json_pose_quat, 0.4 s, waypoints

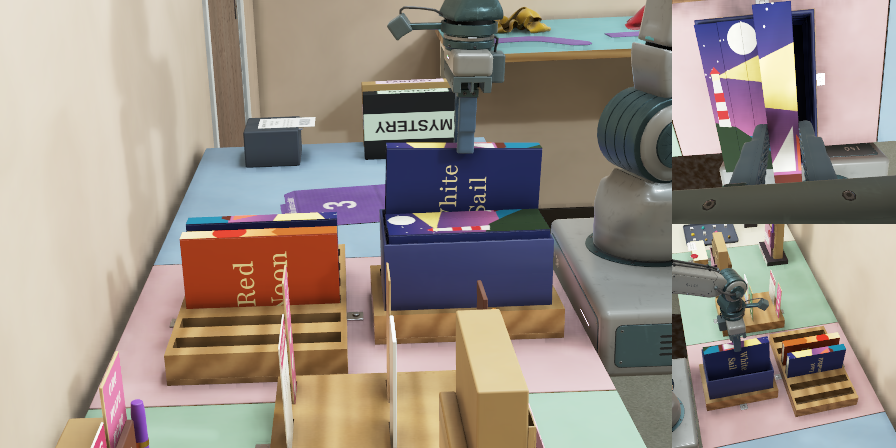R 331 73 1031, 5 0 -100, 2 -100 0, 26. Camera 459 1358 1379, 3 -94 -33, -100 -2 -4
{"arm": {"position": [0.331, 0.073, 1.031], "rotation": [0.000, -1.000, -0.010, -0.023], "gripper": 0.026}}

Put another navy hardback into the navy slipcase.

{"arm": {"position": [0.337, 0.076, 0.961], "rotation": [0.002, -1.000, -0.010, -0.001], "gripper": 0.000}}
